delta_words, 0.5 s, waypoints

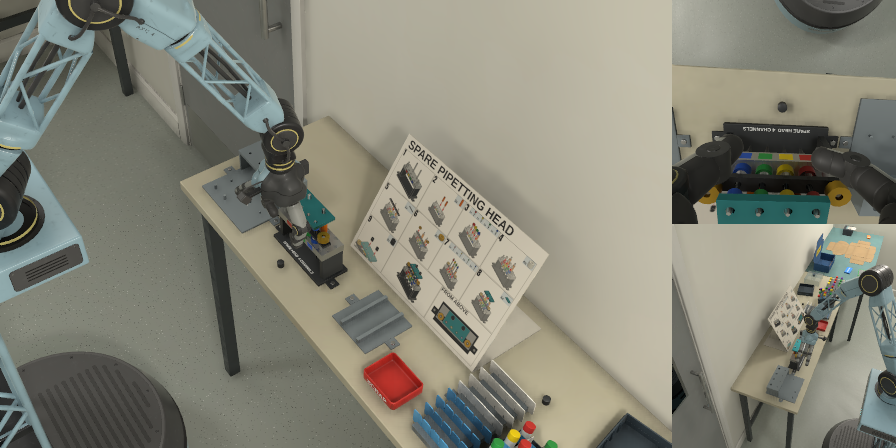R -109 1378 1313, -1 100 3, -58 -3 81, 64, tips 0 -52 176, 30 124 157, 0 35 163, -30 124 157. Base. Camera 1509, 0 72 69, 100 0 0

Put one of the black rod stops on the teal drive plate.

R left 8 down 70 near 5 close 32t500521483i500500501m500486497r500500500 B500500500
